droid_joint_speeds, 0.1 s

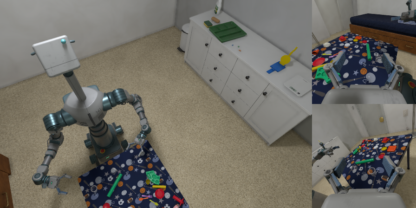R joints -7 13 35 113 104 -79 132, 398 -308 230, 62 78 -7, 69 -59 -43, 96. L joints -18 26 7 126 96 -49 108, 379 171 203, 56 -81 -17, -83 -56 -2, 95. Torso joints 215. Base. Camera 909 80 1608, -50 27 -82, 46 89 1

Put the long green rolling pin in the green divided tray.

[-0.01, -0.02, -0.01, -0.04, -0.01, -0.01, -0.05, 0.00, 0.49, -0.18, -0.78, 0.06, -1.79, -0.11, 1.33, 0.20, 0.017, 0.000, 0.000, 0.00]
